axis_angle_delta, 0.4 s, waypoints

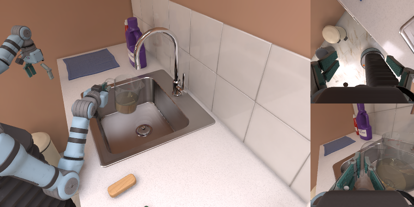R 533 -190 1047, 93 24 -29, 19 -96 -20, 9. L 554 212 1030, 0 0 -100, 0 -100 0, 120. Camera -93 -702 1560, 71 32 -62, 36 -93 -7

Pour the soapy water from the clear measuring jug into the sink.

right position: 0.9 4.7 0.5; rotation: 0.98 0.19 -0.01 16.1; gripper: 0.0
left position: -0.1 0.0 0.0; rotation: -0.85 -0.51 -0.10 0.1
